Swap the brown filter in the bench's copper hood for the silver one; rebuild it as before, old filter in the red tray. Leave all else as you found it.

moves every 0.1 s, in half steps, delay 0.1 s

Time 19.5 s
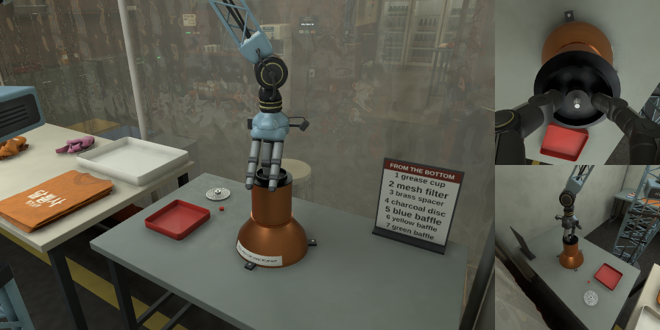C524 R514606474500600499471499404035t500470676i530622659m500528678r470622659e446443468

Rt500505500m500495500
Rt500505500
Rt500505500i500503497m500495500r500503497
Rt500501500m500499500
Rt500513495i500501499m500480492r500501499
Rt500526489i500498501m500462481r500498502
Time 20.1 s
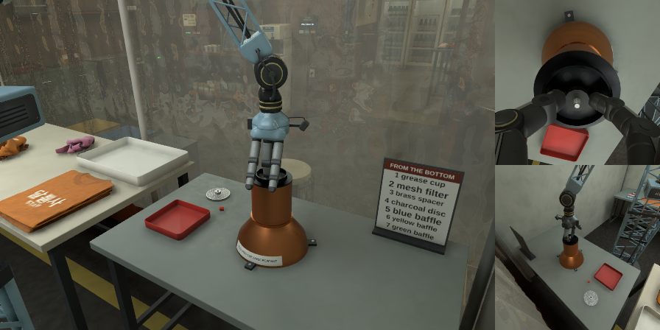C524 R514606474500600500471500404027t500473676i530621660m500524678r470621660e446443468

Rt500535482i500495504m500451470r500494504
Rt500534483i500493505m500453471r500493506
Rt500534483i500495504m500452471r500492506
Ri500497502r500492505
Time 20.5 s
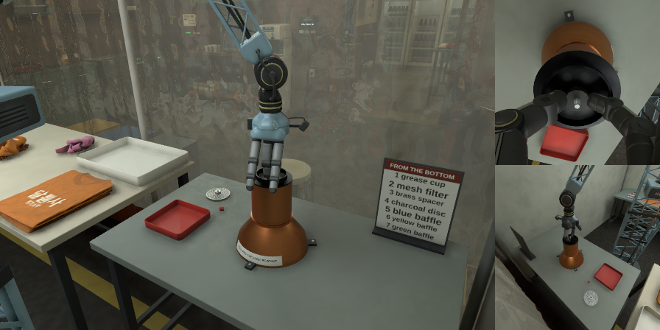C524 R514606474500600499471499404022t500476675i530613667m500521677r470615665e446443468

Ri500499500r500492505
hold
Ri500501499r500493504
hold
